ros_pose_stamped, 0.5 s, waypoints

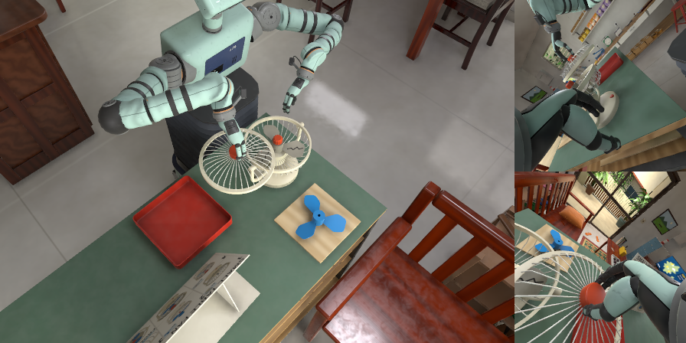R 472 -251 254, 1 0 -100, 94 -34 0, 37, tips 13 13 104, 18 62 105, 3 63 106. L 381 90 105, 9 -27 -96, -27 92 -28, 50, tips 13 -6 105, 17 -68 105, 3 -69 105. Base. Camera 1000 -688 1230, -38 37 -85, 69 72 1
right_pose: {position: {x: 0.4720, y: -0.2509, z: 0.2538}, orientation: {x: -0.820, y: -0.573, z: -0.003, w: 0.000}}
right_gripper: {position: 0.0366}
right_thumb: {thumb_x: 0.0126, thumb_y: 0.0133, thumb_z: 0.1044}
right_index: {index_x: 0.0182, index_y: 0.0620, index_z: 0.1055}
right_middle: {middle_x: 0.0032, middle_y: 0.0630, middle_z: 0.1057}
left_pose: {position: {x: 0.3807, y: 0.0899, z: 0.1051}, orientation: {x: -0.142, y: 0.980, z: -0.139, w: 0.026}}
left_gripper: {position: 0.0496}
left_thumb: {thumb_x: 0.0132, thumb_y: -0.0064, thumb_z: 0.1048}
left_index: {index_x: 0.0175, index_y: -0.0681, index_z: 0.1052}
left_middle: {middle_x: 0.0035, middle_y: -0.0691, middle_z: 0.1053}
base: {forward: 0.0000, left: 0.0000, turn_left: 0.000}

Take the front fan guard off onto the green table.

right_pose: {position: {x: 0.4570, y: -0.3706, z: 0.2417}, orientation: {x: -0.883, y: -0.469, z: 0.001, w: 0.000}}
right_gripper: {position: 0.0217}
right_thumb: {thumb_x: 0.0137, thumb_y: 0.0364, thumb_z: 0.0995}
right_index: {index_x: 0.0173, index_y: 0.0471, index_z: 0.1015}
right_middle: {middle_x: 0.0043, middle_y: 0.0538, middle_z: 0.1036}
left_pose: {position: {x: 0.3895, y: 0.0725, z: 0.1895}, orientation: {x: -0.204, y: 0.974, z: -0.093, w: 0.013}}
left_gripper: {position: 0.0325}
left_thumb: {thumb_x: 0.0132, thumb_y: -0.0160, thumb_z: 0.1038}
left_index: {index_x: 0.0175, index_y: -0.0621, index_z: 0.1047}
left_middle: {middle_x: 0.0035, middle_y: -0.0649, middle_z: 0.1048}
base: {forward: 0.0000, left: -0.0002, turn_left: 0.000}
